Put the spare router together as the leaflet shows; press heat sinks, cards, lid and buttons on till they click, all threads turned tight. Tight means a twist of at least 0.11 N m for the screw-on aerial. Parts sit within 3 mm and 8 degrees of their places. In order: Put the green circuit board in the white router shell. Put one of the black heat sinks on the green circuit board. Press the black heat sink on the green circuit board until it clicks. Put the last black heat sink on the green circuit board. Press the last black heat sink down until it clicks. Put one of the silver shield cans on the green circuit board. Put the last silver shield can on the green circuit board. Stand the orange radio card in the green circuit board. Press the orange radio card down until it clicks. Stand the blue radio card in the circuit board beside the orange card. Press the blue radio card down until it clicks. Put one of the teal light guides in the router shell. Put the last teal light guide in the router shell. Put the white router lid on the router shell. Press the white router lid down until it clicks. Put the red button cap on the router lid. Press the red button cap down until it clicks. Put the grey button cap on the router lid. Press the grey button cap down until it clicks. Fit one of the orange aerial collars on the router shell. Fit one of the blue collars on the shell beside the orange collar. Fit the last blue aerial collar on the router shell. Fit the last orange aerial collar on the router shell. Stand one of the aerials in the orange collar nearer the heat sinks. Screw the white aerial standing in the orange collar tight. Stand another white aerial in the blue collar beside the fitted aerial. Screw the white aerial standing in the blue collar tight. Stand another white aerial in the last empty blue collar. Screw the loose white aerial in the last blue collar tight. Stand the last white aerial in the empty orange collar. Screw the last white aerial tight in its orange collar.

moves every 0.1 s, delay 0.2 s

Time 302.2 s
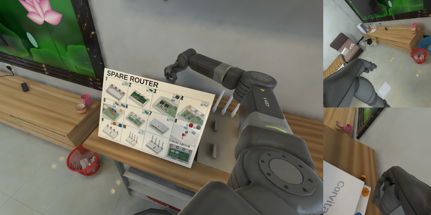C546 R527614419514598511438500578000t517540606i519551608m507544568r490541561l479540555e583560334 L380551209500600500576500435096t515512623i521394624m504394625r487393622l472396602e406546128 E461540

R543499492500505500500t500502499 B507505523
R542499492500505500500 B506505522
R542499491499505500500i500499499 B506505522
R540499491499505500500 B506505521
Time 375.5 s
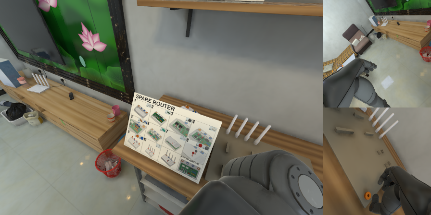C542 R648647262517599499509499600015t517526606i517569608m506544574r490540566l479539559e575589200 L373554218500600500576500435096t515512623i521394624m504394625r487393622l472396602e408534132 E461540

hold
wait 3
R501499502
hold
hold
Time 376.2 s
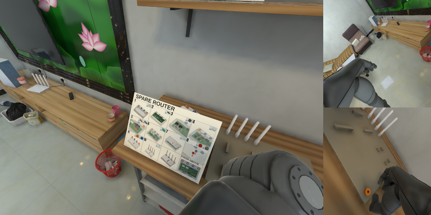C542 R648647262517599498510500600015t517526606i517569608m506544574r490540566l479539559e575589201 L373554218500600500576500435096t515512623i521394624m504394625r487393622l472396602e408534131 E461540

hold
R501511501t500497500i500502500e498512505
R501522501500500499500e495524511
R501527502e493529514
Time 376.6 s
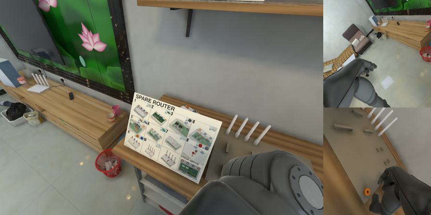C542 R648648262517599498510500600016t517525606i517569608m506544574r490540566l479539559e575590201 L373554218500600500576500435096t515512623i521394624m504394625r487393622l472396602e408534131 E461540

R501524501e494526514
R501518501e495521512
R500512501e496515509
R500505502
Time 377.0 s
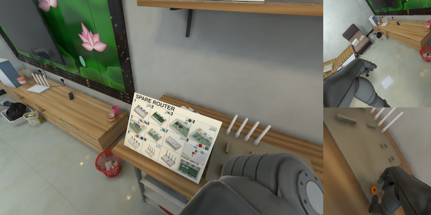C542 R649658262518598499510500600019t517523606i517571608m506544574r490540566l479539559e573600206 L373554218500600500576500435096t515512623i521394624m504394625r487393622l472396602e408534131 E461540

hold
hold
hold
R499501501499500501500e499505503
Ri499501501
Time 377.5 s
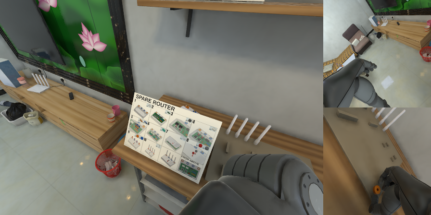C542 R649659262518598499510500600019t517523606i517570607m506544574r490540566l479539559e572602207 L373554218500600500576500435096t515512623i521394624m504394625r487393622l472396602e408535131 E461540

hold
hold
Rt500503500i500498501
Rt500505500i500496501
Ri500495501
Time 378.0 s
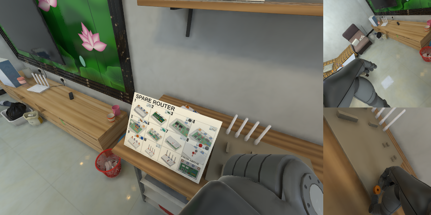C542 R649659262517599498510500600019t517523607i517570607m506544574r490540566l479539559e572603208 L373554217500600500576500435096t515512623i521394624m504394625r487393622l472396602e408534131 E461540

Ri501495500
Rt501502500i501495500
Ri501495500
Rt500502500i500496501
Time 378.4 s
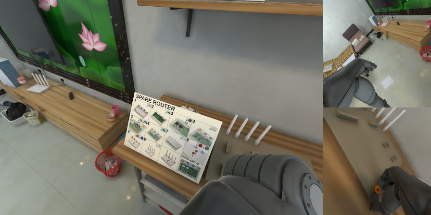C542 R649659263517599498510500600011t517528607i518565607m506544574r490540566l479539559e572603208 L373554217500600500576500435096t515512623i521394624m504394625r487393622l472396602e408534131 E461540

Rt500499499i499500500
Rt500502498i500499499m500500499r500500499l500500499
Rt500504498i500496498m501500497r500500497l500500497
Rt500505498i501495498l501500497
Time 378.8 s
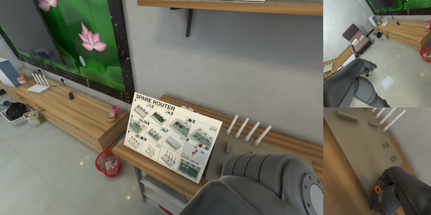C542 R649659263517599498510500600010t517528606i518563607m506544574r490540566l479539559e572603208 L373554217500600500576500435096t515512623i521394624m504394625r487393622l472396602e408534131 E461540

Rt500505499i501494499m500500497r500500497
Rm500500497r500500497l501501497
Rm500500497
Rt501505498i501494498m500500497r500500497l500500498
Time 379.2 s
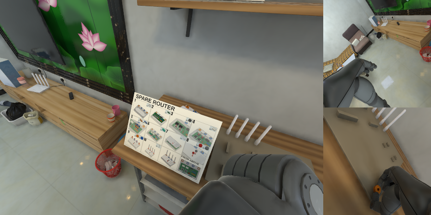C542 R649659262517599498510500600008t517530606i518562607m506544570r490540562l479539556e572603208 L373554217500600500576500435096t515512623i521394624m504394625r487393622l472396602e408534131 E461540

Rm500500497r500501497l500500498
R500498501
R500494501m500500497r500501498l500501498e499502501
R499481503t500504498i501495498m500500497r500501498e497505503
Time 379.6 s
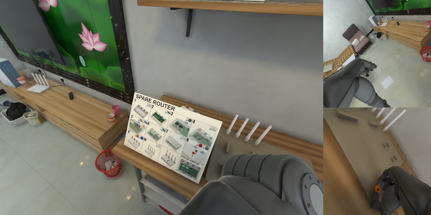C542 R649659262517599498510500600008t518530606i518562607m506544566r490541558l479540553e572603208 L373554217500600500576500435096t515512623i521394624m504394625r487393622l472396602e408534131 E461540

R496464508500499500500t499502499i500496499m500501498l500501499e496509506
R487461521500497500500t499501499i500497499m500501500r499501500l500501500e495518514
R474474539500493500500m500500502r499501501l500500501e492532528
R464489553500490500500t500502499i501496498e489543542
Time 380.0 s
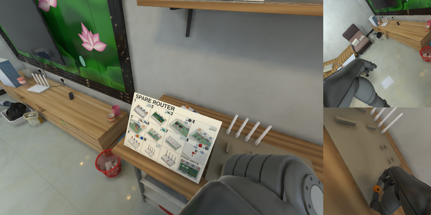C542 R646648265517598498508500600008t518530606i518563608m506545564r490542557l478541551e570607211 L373554218500600500576500435096t515512623i521394624m504394625r487393622l472396602e408534132 E461540

R462496558500489500500i501495498m500500501e488546552
R461499559500489500500t500503498i501494497m500500499r500500499l500501499e487544560
R461500559500489501500t500501499i501496498e485539567
R461500559499490501500r500500501l501500500e487527556
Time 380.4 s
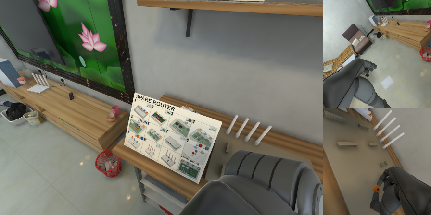C542 R632645286518598501494500600008t518530606i518563608m506544565r490542558l478541552e565624229 L373554218500600500576500435096t515512623i521394624m504394625r487393622l472396602e408534131 E461540

R462499558499490500500m500500501l501499502e491515538
R460499559500489500500m500500502e495510527
R460499559501488500500e497508527
R460500560500489501500e498507530
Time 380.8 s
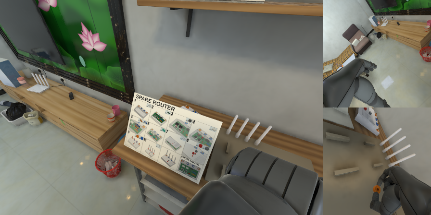C542 R617645309517598503480501598008t518530606i518562608m506544566r490542559l478541553e561632247 L373554217500600500576500435096t515512623i521394624m504394625r487393622l472396602e409534131 E461540

R461499560500489500500e499505532
R461499560500489500500e499504534
R462500559501489500500e499503535
R463500560501489501500e500501538
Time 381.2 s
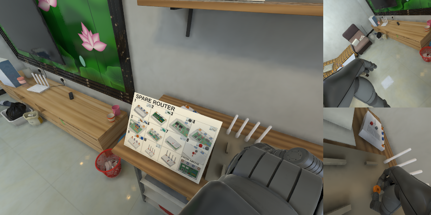C542 R601645331517598505465501594008t518530606i518562608m506544566r490542559l478541553e560635259 L373554217500600500576500435096t515512623i521394624m504394625r487393622l472396602e409534131 E461540

R465499562501489501500e502499541
R470499564500490500500t500502499e504495545
R476499567500491500500i501495498m500500499r500500499l500500499e506492548
R481499568501492500500t500503498m500500498r500500498l500501498e507488550
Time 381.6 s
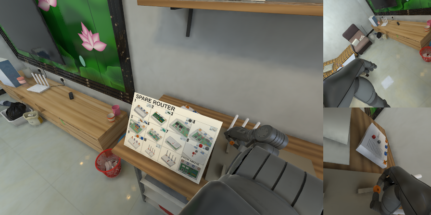C542 R589645352515599508453500588008t518530606i518562608m506544566r490542559l478541553e561634275 L373554217500600500576500435096t515512623i521394624m504394625r487393622l472396602e409534131 E461540

R484500568501492500500t500504498i501494497m500500497r500501498e507485550
R486502559501493500500i500493497m500501498r500501498
R490507542501495500500t500504498
R494508523m500500499
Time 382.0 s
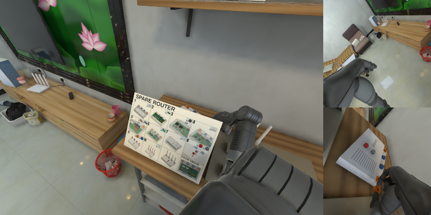C542 R581645378515599509444501583008t518530606i519562608m506544564r490543557l478542552e563629294 L373554217500600500576500435096t515512623i521394624m504394625r487393622l472396602e409534130 E461540

R498505509m500500499
Rt500503498i501494497
R500500501t500501499i501496498
Rm500500502r500499501l501500501
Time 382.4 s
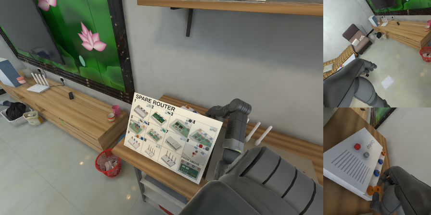C542 R579647386514598510441500581008t518530606i518562608m506545563r490543556l478542551e563627298 L373554217500600500576500435096t515512623i521394624m504394625r487393622l472396602e409534130 E461540

R499501501m500499503r500499502l501499502
R499502500500499500500m500499503
R498503500
R498503500
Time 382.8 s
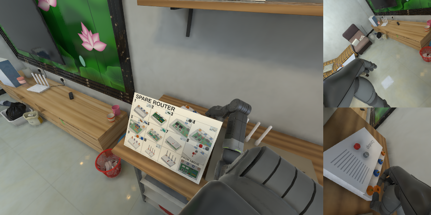C542 R579648387514598511441500581008t518530606i518562608m506544565r490542558l479541553e563627298 L373554217500600500576500435096t515512623i521394624m504394625r487393622l472396602e409534130 E461540

hold
R499500501
hold
hold
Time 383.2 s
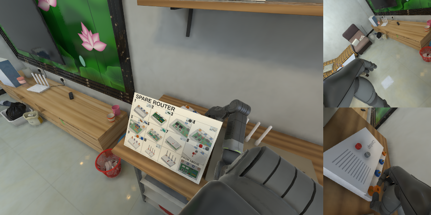C542 R578649386514598511440500580008t518530606i518562608m506544566r490542558l479541553e563628298 L373554217500600500576500435096t515512623i521394624m504394625r487393622l472396602e409534130 E461540

hold
hold
R499500500
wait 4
R500502500499500500500
R500504500
R500506501
R500506501500501500500
R500506501
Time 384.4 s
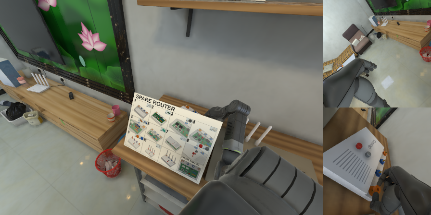C542 R578650386514599510440500580008t518530606i518562608m506544566r490542558l479541553e563628297 L373554217500600500576500435096t515512623i521394624m504394625r487393622l472396602e409534130 E461540

R499505500
R499505500
R499505501
R500505501
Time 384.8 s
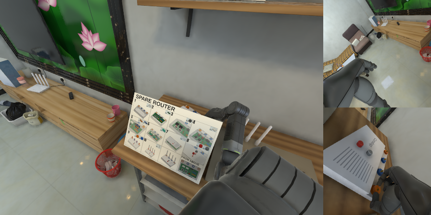C542 R578652386514599510441500581008t518530606i518562608m506544566r490542558l479541553e563628297 L373554217500600500576500435096t515512623i521394624m504394625r487393622l472396602e409534130 E461540

R500504501
hold
R500500501t499501499m500500501r500500501
Rt499502499
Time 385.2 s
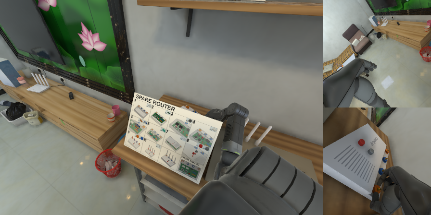C542 R579654386514599510441500581008t518530606i518562607m506544566r490542558l479541553e563628296 L373554217500600500576500435096t515512623i521394624m504394625r487393622l472396602e409534130 E461540

Rm500500499r500500499
R499500500l500500499
hold
hold
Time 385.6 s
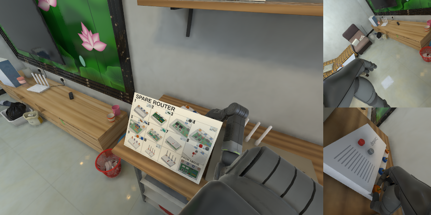C542 R579654386514599510441500581008t517530607i518562607m506544566r490542558l479541553e563628296 L373554217500600500576500435096t515512623i521394624m504394625r487393622l472396602e409534130 E461540

hold
Rt500501499i500498499
Rt500499500i500501500
hold
Rt500498500i500502500
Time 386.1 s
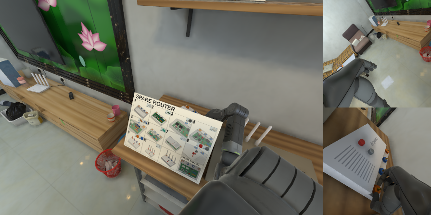C542 R578654386514599510441500581009t517530607i518563607m506544565r490542558l478541552e562628296 L373554217500600500576500435096t515512623i521394624m504394625r487393622l472396602e409534130 E461540

Rt500497500i500502500
Rt500496500i500504500
hold
R500499501i499503500
R500488501i499502501
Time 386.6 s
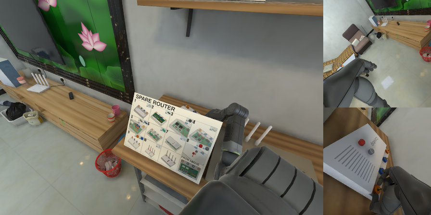C542 R578654386514599510441500581015t517525607i518567607m506544565r490542558l478541552e562628296 L373554217500600500576500435096t515512623i521394624m504394625r487393622l472396602e409534130 E461540

R500473501m500500501r500500501l500500501
R499463501m500500504r500499504l501499502
R499464500t500501500m500500506r500499504l501498503
R499471501m500500506r500500504l501498503
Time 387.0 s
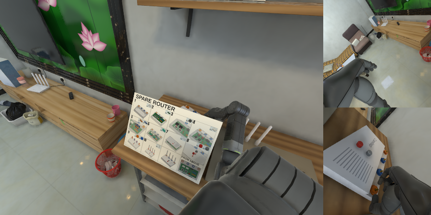C542 R579647386514599510441500581016t517525607i517569608m506544566r490542558l478541553e564627298 L373554217500600500576500435096t515512623i521394624m504394625r487393622l472396602e409534130 E461540

R499480501m500500505r500501503l500499503
R499488501r500500502
Rr500500502l500500502
hold
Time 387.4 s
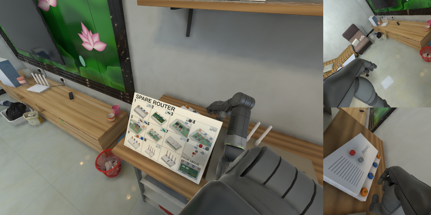C542 R578637386514599510441500581016t517526607i517569608m506544573r490541564l479538557e566625301 L373554217500600500576500435096t515512623i521394624m504394625r487393622l472396602e409534130 E461540

Rr500499502
Rl500501501
Ri500500501
Rt501496506i499505508
Rt501485515i498518516
Rt500472516i498530514
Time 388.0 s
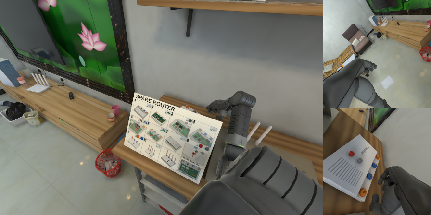C542 R578636386514599510441500581017t517525608i517570611m506544574r490540566l478539559e566625301 L373554217500600500576500435096t515512623i521394624m504394625r487393622l472396602e409534130 E461540

Rt500468509i500529506
Rt498477502
Rt497489499
hold
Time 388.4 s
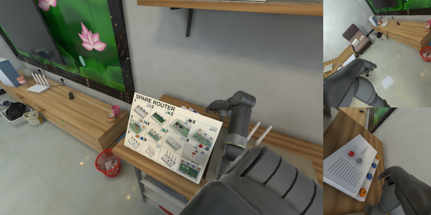C542 R578636386514599510441500581067t517491624i515604624m506544574r490540566l478539559e566625301 L373554217500600500576500435096t515512623i521394624m504394625r487393622l472396602e409534130 E461540

Rt499499500
hold
Re506499497
Re521496491
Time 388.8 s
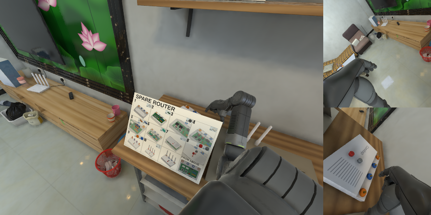C542 R578636386514599510441500581072t515488623i516605624m506544574r490540566l478539559e566625301 L373554217500600500576500435096t515512623i521394624m504394625r487393622l472396602e409534130 E461540

Re534492485
Re539489484
Re539485485
Re539482486
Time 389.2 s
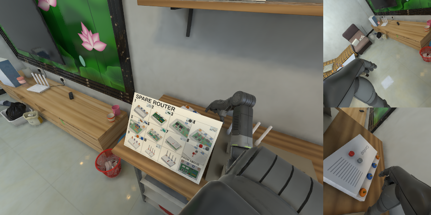C542 R579636386514599510441501581072t515488623i516605624m506544574r490540566l478539559e577622297 L373554217500600500576500435096t515512623i521394624m504394625r487393622l472396602e409534130 E461540

R499499501e539478487
Re537475489
Re535472490
Re530473492
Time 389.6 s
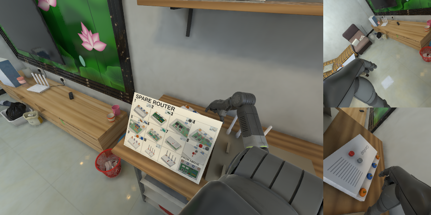C542 R578636386514599510441501581072t515488623i516605624m506544574r490540566l478539559e592614292 L373554217500600500576500435096t515512623i521394624m504394625r487393622l472396602e409534130 E461540

hold
hold
hold
R499500501500499500500
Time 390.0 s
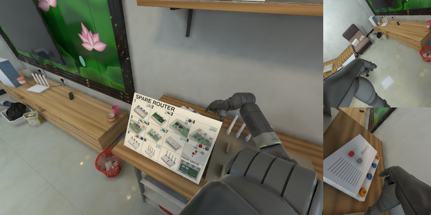C542 R578637386514599510441500581072t515488623i516605624m506544574r490540566l478539559e599607291 L373554217500600500576500435096t515512623i521394624m504394625r487393622l472396602e409534130 E461540

hold
hold
R500486500500499500500t500503501i499494501
R502473499499497501500t500509502i499487502
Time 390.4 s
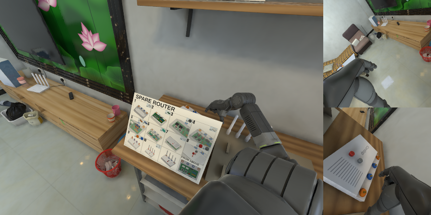C542 R578637386514599510440500580072t515488623i516605624m506544574r490540566l478539559e599607291 L373554217500600500576500435096t515512623i521394624m504394625r487393622l472396602e409534130 E461540

R510463494498488503500t500513501i500483501
R518462490496479505500t500512500i500486500
R524464487494473506500t500510500i500489500
R526468486494471507500t500510500i500488500
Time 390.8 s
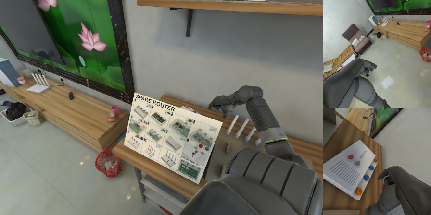C542 R583623383508599508426500568048t515502625i515586625m506544574r490540566l478539559e603602293 L373554217500600500576500435096t515512623i521394624m504394625r487393622l472396602e409534130 E461540

R530474483494472507500t500512500i500488500
R533479480495475506500t500510500i500488500
R531488481497484503500t500510500i500490500
R524497485498492501500t500509500i500495500
